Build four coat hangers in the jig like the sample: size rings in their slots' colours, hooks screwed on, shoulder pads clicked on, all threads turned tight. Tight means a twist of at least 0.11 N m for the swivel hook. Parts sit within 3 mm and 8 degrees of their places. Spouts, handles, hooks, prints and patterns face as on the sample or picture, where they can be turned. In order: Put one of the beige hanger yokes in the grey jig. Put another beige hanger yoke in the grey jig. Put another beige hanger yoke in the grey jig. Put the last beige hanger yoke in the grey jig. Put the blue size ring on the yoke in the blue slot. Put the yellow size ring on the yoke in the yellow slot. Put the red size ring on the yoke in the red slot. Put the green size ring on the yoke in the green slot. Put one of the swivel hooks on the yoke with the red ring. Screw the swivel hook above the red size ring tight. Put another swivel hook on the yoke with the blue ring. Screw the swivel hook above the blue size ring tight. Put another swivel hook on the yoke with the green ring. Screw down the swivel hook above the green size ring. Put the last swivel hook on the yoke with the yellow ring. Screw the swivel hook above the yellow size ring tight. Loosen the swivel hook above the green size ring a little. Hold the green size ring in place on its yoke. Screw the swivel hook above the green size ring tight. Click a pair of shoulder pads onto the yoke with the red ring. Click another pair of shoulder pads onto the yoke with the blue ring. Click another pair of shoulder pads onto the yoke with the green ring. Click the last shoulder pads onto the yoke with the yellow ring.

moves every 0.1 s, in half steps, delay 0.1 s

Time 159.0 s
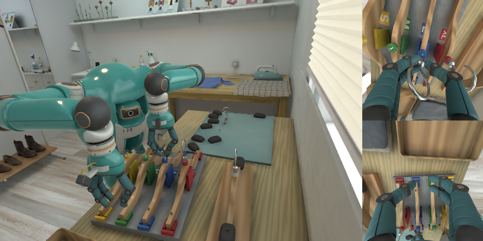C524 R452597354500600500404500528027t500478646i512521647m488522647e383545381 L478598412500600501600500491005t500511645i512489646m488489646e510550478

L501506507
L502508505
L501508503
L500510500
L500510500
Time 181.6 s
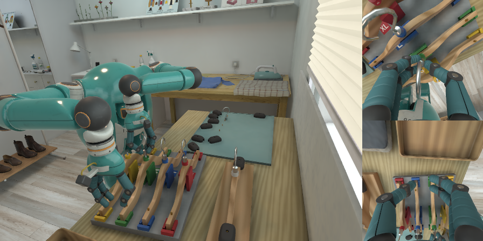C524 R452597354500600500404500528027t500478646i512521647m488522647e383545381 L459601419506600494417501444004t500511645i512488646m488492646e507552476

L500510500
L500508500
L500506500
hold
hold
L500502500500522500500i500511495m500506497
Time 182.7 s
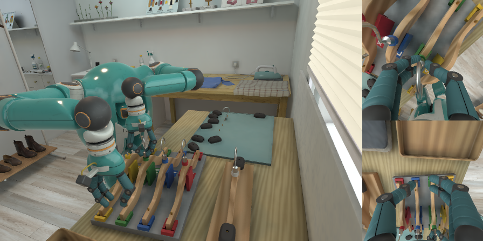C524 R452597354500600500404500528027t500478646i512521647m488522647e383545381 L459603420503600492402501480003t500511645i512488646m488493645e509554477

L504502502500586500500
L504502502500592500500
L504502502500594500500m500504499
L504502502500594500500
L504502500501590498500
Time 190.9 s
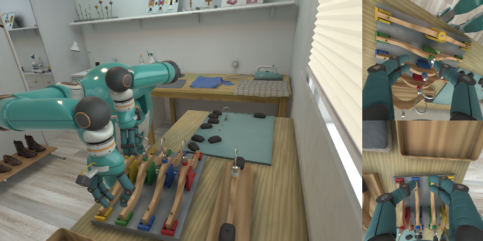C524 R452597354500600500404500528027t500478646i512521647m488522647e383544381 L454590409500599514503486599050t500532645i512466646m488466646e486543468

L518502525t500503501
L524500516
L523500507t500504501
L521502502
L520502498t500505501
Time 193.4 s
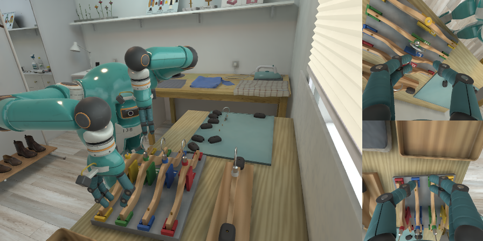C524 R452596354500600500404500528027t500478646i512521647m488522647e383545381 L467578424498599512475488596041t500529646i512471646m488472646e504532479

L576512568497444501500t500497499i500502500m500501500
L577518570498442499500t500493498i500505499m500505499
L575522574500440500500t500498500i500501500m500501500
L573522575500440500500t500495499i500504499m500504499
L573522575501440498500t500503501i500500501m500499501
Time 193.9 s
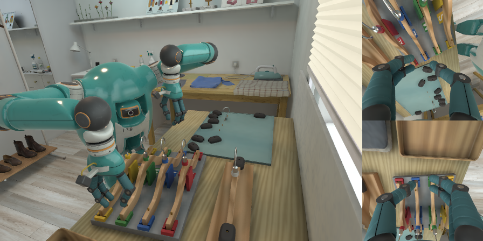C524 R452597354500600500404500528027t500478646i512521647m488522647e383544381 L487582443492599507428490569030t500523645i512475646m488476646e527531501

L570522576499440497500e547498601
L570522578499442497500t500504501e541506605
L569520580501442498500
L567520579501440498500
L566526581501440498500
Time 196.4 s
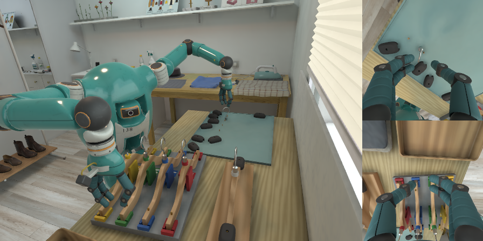C524 R452597354500600500404500528027t500478646i512521647m488522647e383544381 L559611557500600500534500406034t500526646i512475647m488475647e509533608

L501500503500498500500
L500500500
hold
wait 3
L501510498t500499500i500501500m500501500
L501522498t500495499i500504499m500504499
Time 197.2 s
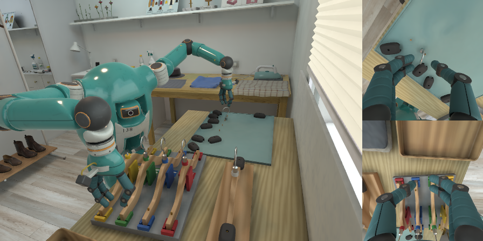C524 R452597354500600500404500528027t500478646i512521647m488522647e383544381 L559611558500600500536500407034t500526646i512475647m488475647e508533608

L498540499t500497500i500504500m500504500e510508496
L498554499t500497499i500503499m500503499e516510492
L500562500t500493498i500506499m500506499e521508487
L500566500t500498500i500501500m500502500
L500558500t500495499i500504499m500504499
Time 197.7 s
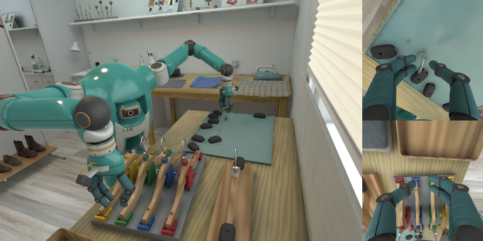C524 R452597354500600500404500528027t500478646i512521647m488522647e383544381 L559623557500600500536500407024t500521644i512480646m488480646e512534606

L500544500t500501501i500500501m500500501
L500530500t500497499i500503499m500503499
L500516500t500498501i500503501m500503501
Lm500504500
L500502500t500498501i500503501m500503501
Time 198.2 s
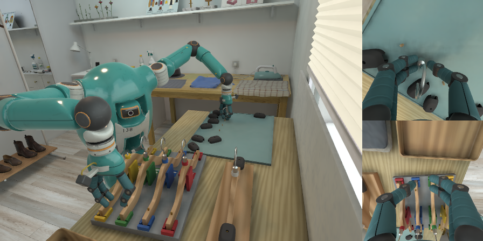C524 R452597354500600500404500528027t500478646i512521647m488522647e383545381 L559634557500600500536500407017t500517644i512483646m488484646e516535603

Lt500497500i500505500m500505500
Lt500496500i500505500m500505500
Lt500496500i500505500m500505500
Lt500501500i500502500m500505500
Lt500497499i500503499m500502499
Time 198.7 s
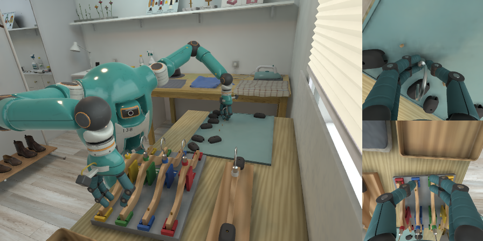C524 R452597354500600500404500528027t500478646i512521647m488522647e383545381 L559634557500600500536500407008t500514645i512488647m488489647e516535603

Lt500492496i500506497m500505497
Lt500488495i500508496m500506496
Lt500491497i500506498m500505498
Lt500492497i500507498m500505498
L500494500t500492497i500507497m500506498
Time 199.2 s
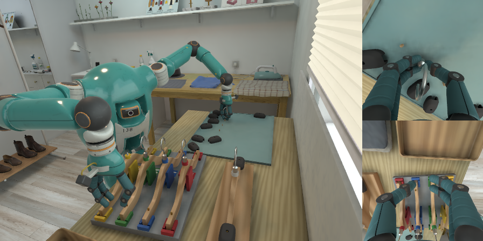C524 R452597354500600500404500528027t500478646i512521647m488522647e383545381 L559634557500600500536500407005t500512645i512489646m488491646e516535603

L499486497i500508497
L497472492500502500500
L494460482t500491497
L490450466500506500500t500491496
L484446450500508500500
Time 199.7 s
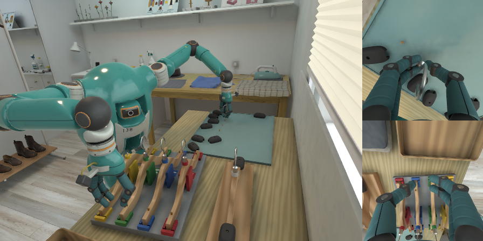C524 R452597354500600500404500528027t500478646i512521647m488522647e383545381 L558628556500600500535500406005t500512645i512489647m488491646e514535604

L479442435500510500500i500509496m500507497
L475442423500514500500t500491496
L471446417500514500500t500490496
L469452418500514500500
L466460415500514500500m500508497
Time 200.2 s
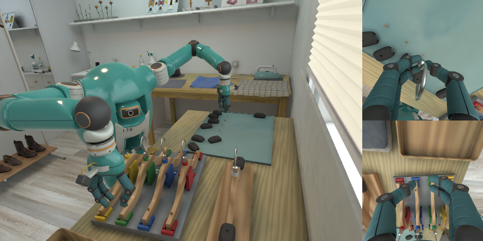C524 R452597354500600500404500528027t500478646i512521647m488522647e383545381 L552613537500600500525500403005t500512645i512490646m488491646e518535601

L462470413499516502500i500509496
L458478412499516502500t500489495
L455486410500518500500
L450488410500518500500e546500426
L448488412499518502500
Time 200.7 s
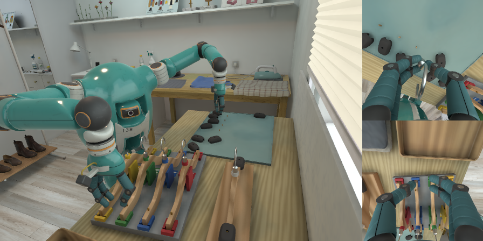C524 R452597354500600500404500528027t500478646i512521647m488522647e383545381 L541605514500600501509501400005t500512645i512490646m488491646e531537586

L446488411497518501500
L442490414498518499500
L440488415500518500500
L437488416499518502500e519492402
L434490419499518502500
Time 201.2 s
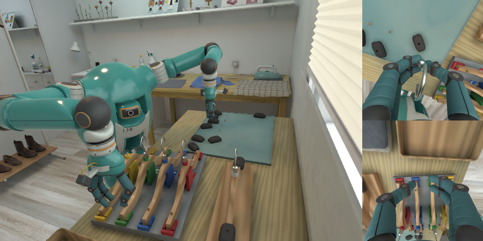C524 R452597354500600500404500528027t500478646i512521647m488522647e383544381 L526602490501600501492501400005t500512645i512490646m488491646e541537562

L432488423498518499500
L430488424498518499500
L426488427499518502500
L423488430499518502500
L421488433500518500500e475488403
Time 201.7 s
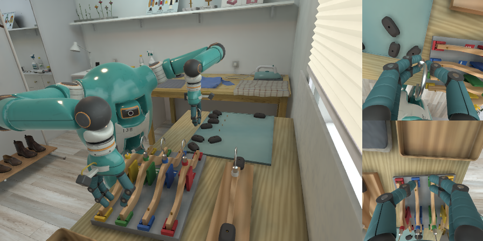C524 R452597354500600500404500528027t500478646i512521647m488522647e383545381 L507599468500600500475500403005t500512645i512490646m488491646e542535534

L421488435500518500500e469488407
L418490436500518500500e461492406
L417490440497518501500e458496413
L416488442497518501500e451490419
L415490444500518500500
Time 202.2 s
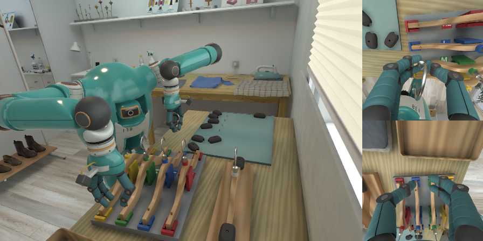C524 R452596354500600500404500528027t500478646i512521647m488522647e383544381 L485596451501600500458501409005t500512645i512490646m488491646e532533508

L414492447500518500500
L410498450499516502500
L409502452497516501500
L410508457498518499500
L411510459500516500500
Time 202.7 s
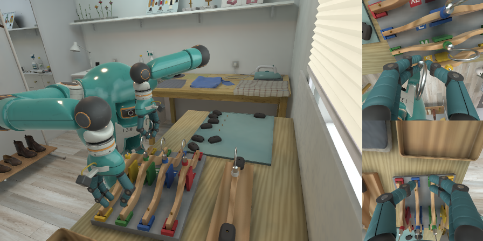C524 R452597354500600500404500528027t500478646i512521647m488522647e383544381 L460594436500600500444500417005t500512645i512490646m488491646e515532486

L421510466499514502500
L435510473497512501500
L456508482498508499500
L472504489500504500500
L488502493
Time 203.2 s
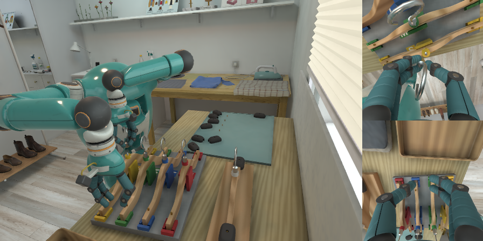C524 R452597354500600500404500528027t500478646i512521647m488522647e383544381 L441597427501600500434500425005t500512645i512490646m488491646e498535475

hold
L500500500
hold
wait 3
L503502499498502499500
L503504497
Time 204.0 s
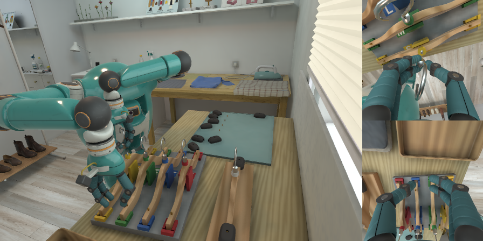C524 R452597354500600500404500528027t500478646i512521647m488522647e383544381 L439597427500600500434500425005t500512645i512490646m488491646e497535474

L504504495497500497500
L504504495497498497500
L506506496497498497500
L506506496497500497500
L506506496495500496500
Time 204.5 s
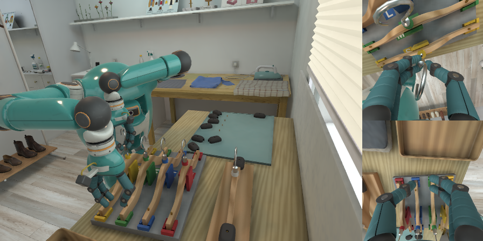C524 R452597354500600500404500528027t500478646i512521647m488522647e383544381 L441599425503600498434500425005t500512645i512490646m488491646e497535474

L506506496495500496500
L504508495
L502510496499498497500
L500510500
L499510502500500500500
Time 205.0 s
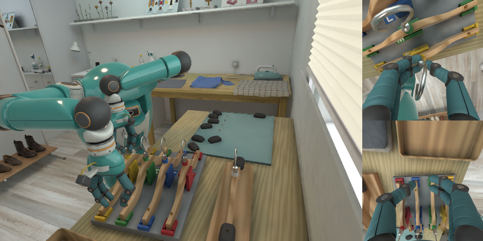C524 R452597354500600500404500528027t500478646i512521647m488522647e383544381 L442601424506600495434500425005t500512645i512490646m488491646e496535474

L500510500
L500508500
L500506500
hold
hold
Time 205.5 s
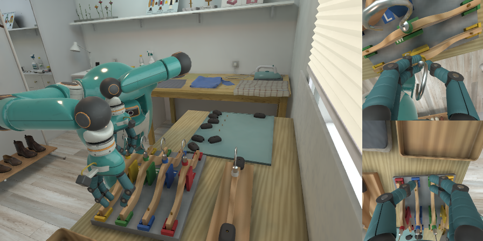C524 R452596354500600500404500528027t500478646i512521647m488522647e383544381 L442603424506600495434500425004t500512645i512490646m488491646e496536473

L500502500500524500500
L499502502500548500500
L499502502500560500500
L501502503501568498500
L501502503501580498500
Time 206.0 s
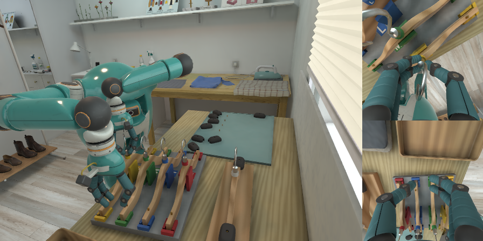C524 R452597354500600500404500528027t500478646i512521647m488522647e383544381 L442603425504600493412500452004t500512645i512490646m488491646e498538474

L502502501500590500500
L504502502500596500500
L504502502500602500500
L502502501501606498500
L502502501501606498500
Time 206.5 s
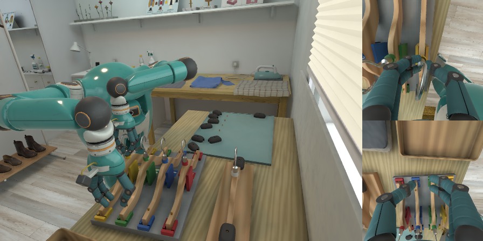C524 R452597354500600500404500528027t500478646i512521647m488522647e383544381 L442603425497600493408500539004t500512645i512490646m488491646e502542475

L502502501500600500500
L503502499500592500500
L503502499500582500500
L503502499500574500500
L503502499500564500500
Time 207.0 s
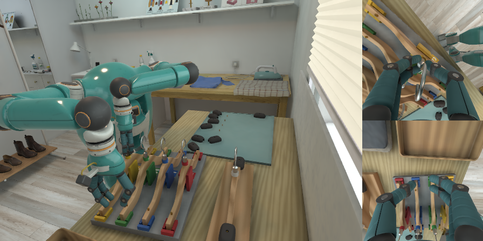C524 R452597354500600500404500528027t500478646i512521647m488522647e383544381 L442603425492600497470500595004t500512645i512490646m488491646e504546475

L501502498501554498500t500492496i500507497m500505498
L500502500501532498500t500497499i500503499m500502499
Lt500501500i500499500m500499500
Lt500502500i500498500m500498500
L500502500500500500500t500503500i500497500m500497500
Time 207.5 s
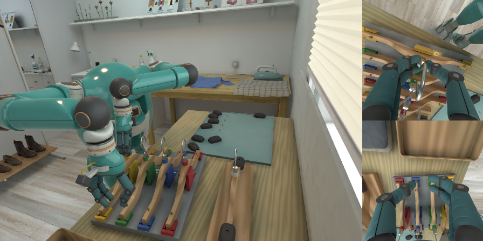C524 R452597354500600500404500528027t500478646i512521647m488522647e383544381 L443603425492600500502500600007t500513645i512488646m488490646e503548474

Lt500504500i500496500m500496500
L500502500t500505500i500495500m500493500
Lt500503500
hold
Lt500501501m500498501
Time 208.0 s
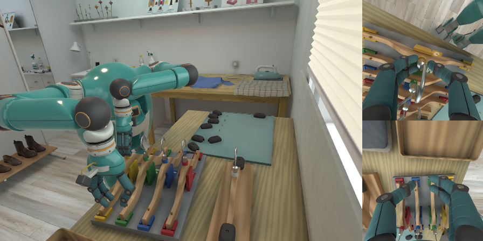C524 R452597354500600500404500528027t500478646i512521647m488522647e383544381 L443604425492600500503500600018t500518645i512483646m488483646e503548474

hold
L501498498
L501496498t500504500i500495500m500496500
L500490500t500513500i500487500m500487500
L500482500t500515500i500485500m500485500
L499476497506500496500
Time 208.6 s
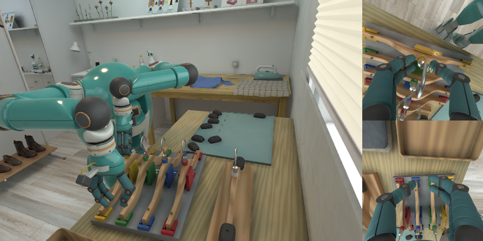C524 R452597354500600500404500528027t500478646i512521647m488522647e383544381 L443602425492600500503500600035t500527646i512475646m488475647e503548474

L498472495513500495500i500494500
L497472492516500492500
L497472490517500490500
L498472488512500492500
L499474487
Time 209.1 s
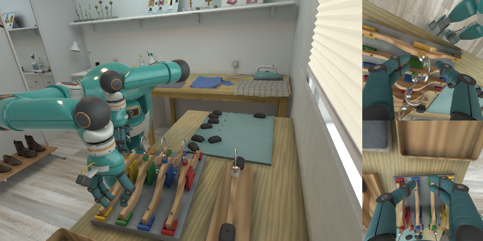C524 R452597354500600500404500528027t500478646i512521647m488522647e383544381 L442594423499599512502488599051t500535646i512467646m488466647e495543471

L501480487501500498500
L501488492
L500494496
hold
hold
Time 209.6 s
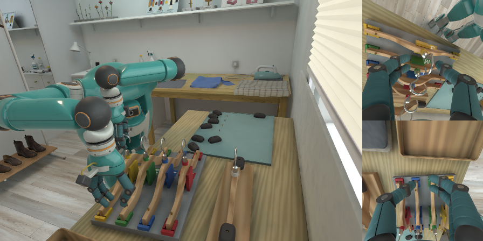C524 R452597354500600500404500528027t500478646i512521647m488522647e383544381 L442590421500599513502487599052t500535646i512467646m488466647e490540470

hold
L508500497
L514498493502502501500
L521500485
L522500477500500500500
L515500469
L503500467
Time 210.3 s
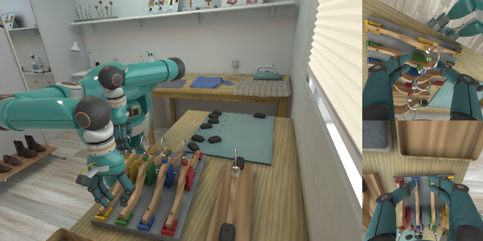C524 R452597354500600500404500528027t500478646i512521647m488522647e383544381 L446590418500599514503486599052t500535646i512467646m488466647e490540470

L487500469
L476500473
L467500484
L465500496t500498499
L467500512
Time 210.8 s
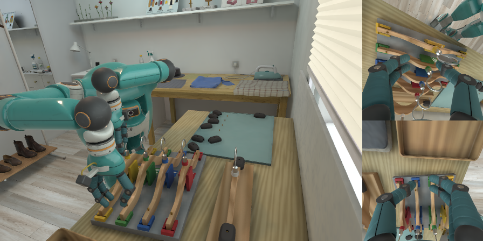C524 R452597354500600500404500528027t500478646i512521647m488522647e383544381 L443590410500599514503486599053t500536646i512466646m488466647e479541467

L471500523
L485500531
L498500536
L512500533t500502501
L524500527
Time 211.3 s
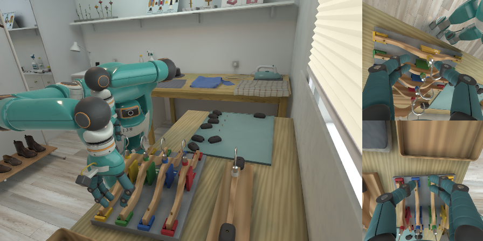C524 R452597354500600500404500528027t500478646i512521647m488522647e383544381 L437590417500599514503486599050t500533645i512466646m488466647e482540468

L533500516t500502501
L536500502t500502501
L533500488
L527500476
L517502470
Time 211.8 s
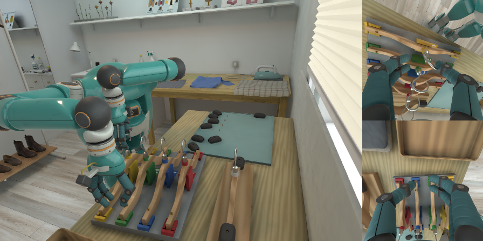C524 R452597354500600500404500528027t500478646i512521647m488522647e383544381 L445590419500599514502486599052t500536646i512466646m488466647e490540470

L504500465t500500499
L488500467t500499499
L476500473t500498499
L467500484
L465500496t500497500
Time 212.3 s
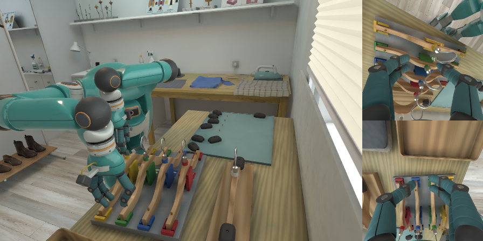C524 R452597354500600500404500528027t500478646i512521647m488522647e383544381 L445590411500599514502486599054t500537646i512466646m488466647e481541467

L465500512
L471500523
L485500531
L498500536
L512500533t500502500
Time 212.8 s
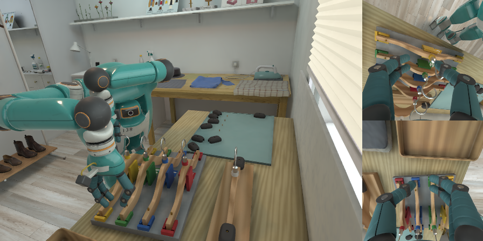C524 R452597354500600500404500528027t500478646i512521647m488522647e383544381 L437590415500599514503486599050t500533645i512466646m488466647e480540467

L524500527
L531500515t500503500
L536500502
L535500488
L529500477
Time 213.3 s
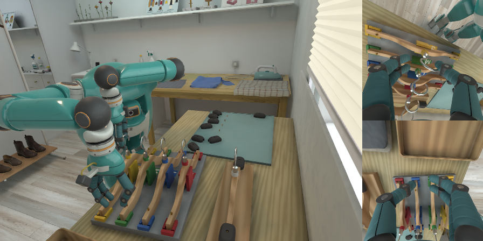C524 R452597354500600500404500528027t500478646i512521647m488522647e383544381 L443590420500599514502486599052t500535645i512466646m488466647e490541470

L517500470t500501500
L503500467
L488500467t500499500
L477500471t500498500
L467500484t500497500
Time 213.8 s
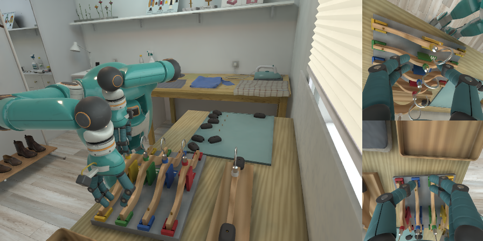C524 R452597354500600500404500528027t500478646i512521647m488522647e383544381 L446590413500599514502486599055t500538646i512466646m488466647e484541468

L464500498t500496500
L465500512
L471502523
L483504532
L495506534
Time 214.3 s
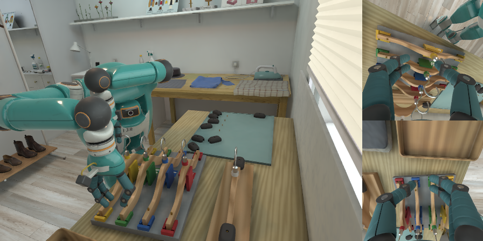C524 R452597354500600500404500528027t500478646i512521647m488522647e383544381 L438590413500599514503486599050t500533645i512466646m488466647e478541467

L509504532t500502500e537496509
L518502525e535492510
L524500516t500503500
L523500507
L522500500t500504500
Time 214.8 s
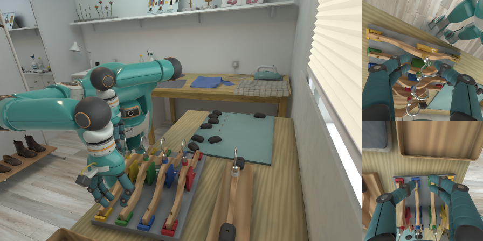C524 R452597354500600500404500528027t500478646i512521647m488522647e383544381 L440591420500599514502486599049t500533645i512466646m488466647e487540469

L520500498
L517500496t500504500
L515500495
L514500497
hold
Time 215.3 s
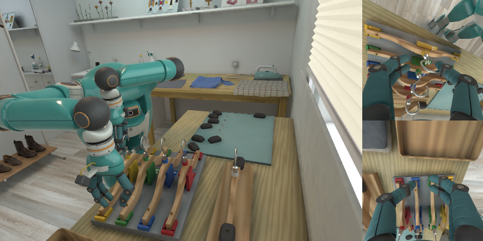C524 R451596354500600500404500528027t500478646i512521647m488522647e382545381 L442591420500599514502486599052t500535645i512466646m488466647e489540470

Lt500502501
hold
hold
L504500500
L500502500
L496500500
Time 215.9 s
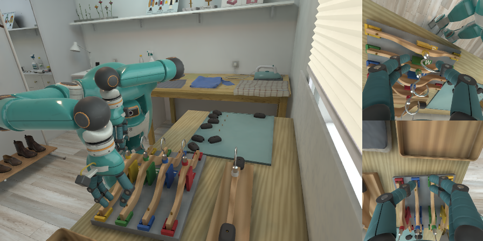C524 R451597354500600500404500528027t500478646i512521647m488522647e383545381 L442591420500599514502486599052t500536646i512466646m488466647e489540470

L493498501t500501500
L489494500
L486490498
L489480500t500499500
L498468499
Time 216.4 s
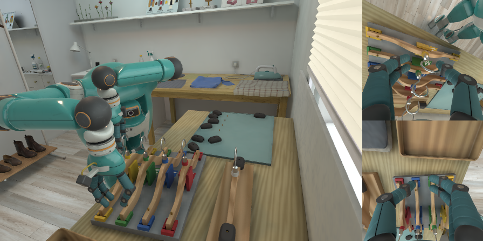C524 R452597354500600500404500528027t500478646i512521647m488522647e383545381 L440590420500599514502486599053t500537646i512466646m488466647e487539469

L513458495
L528456490500502500500t500499500
L545462486500504500500
L557472482500504500500
L569486479501504498500
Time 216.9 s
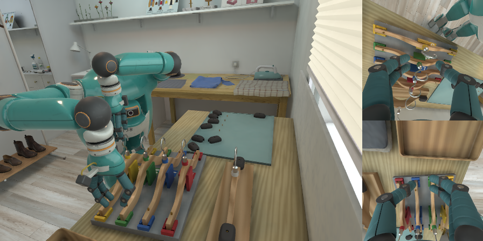C524 R452596354500600500404500528027t500478646i512521647m488522647e383544381 L445580418500599514504486599052t500536646i512466646m488466647e487534470

L574500477501504498500
L567510478500504500500
L554514483500504500500
L537514489
L520512493
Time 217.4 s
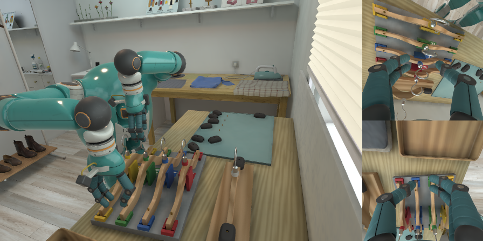C524 R452597354500600500404500528027t500478646i512521647m488522647e383545381 L463580412501599514508486599052t500536646i512466646m488466647e491535472

L508506497
hold
L500500500
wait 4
L497506501
L497512503
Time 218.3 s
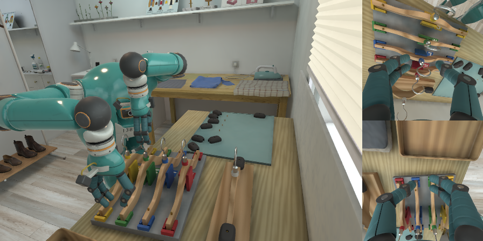C524 R452597354500600500404500528027t500478646i512521647m488522647e383545381 L466581411501599514508486599052t500536646i512466646m488466647e492536472

L497520503
L497526503
L497532501
L498530499
L498524499
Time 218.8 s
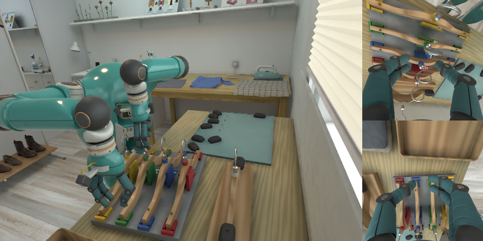C524 R452597354500600500404500528027t500478646i512521647m488522647e383545381 L465587412501599514508486599052t500536646i512466646m488466647e494540471

L497518501
hold
L500502500
hold
hold
L498500504
